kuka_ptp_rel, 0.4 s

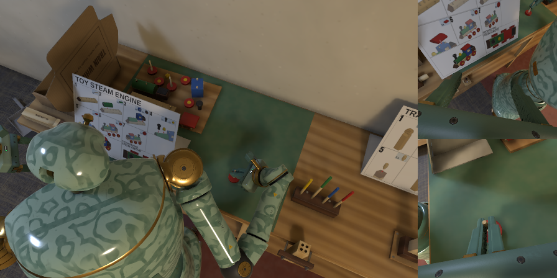R joints -51 2 73 127 -111 107 -116, 116 -430 51, 58 40 -71, 57 -82 1, 5. L joints 79 70 -58 134 -85 75 -56, 369 144 219, -5 -71 -70, -100 7 0, 84. Torso joints 242. Base. Camera -233 -185 1131, 42 -18 -89, -40 -91 -1

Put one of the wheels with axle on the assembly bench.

R: PTP_REL {A1 0.06, A2 -0.25, A3 -0.52, A4 -0.05, A5 -0.29, A6 -0.45, A7 -0.29}
R: GRIP(30.2)
L: PTP_REL {A1 -0.06, A2 0.20, A3 0.07, A4 0.02, A5 0.17, A6 -0.03, A7 -0.19}
